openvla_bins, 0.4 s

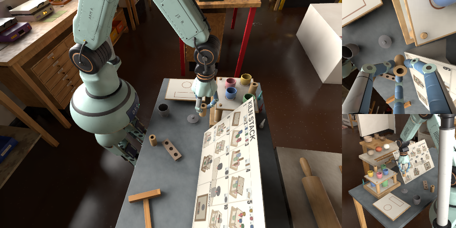R 133 -32 728, 8 65 76, 47 64 -60, 24, tips 0 -18 147, 18 10 146, -17 10 147. Base. Camera 705, -9 -64 -76

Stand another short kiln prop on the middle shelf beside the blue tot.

176 89 109 125 109 104 15 128 129 127 126 127 127 130 127 127 128 128 128
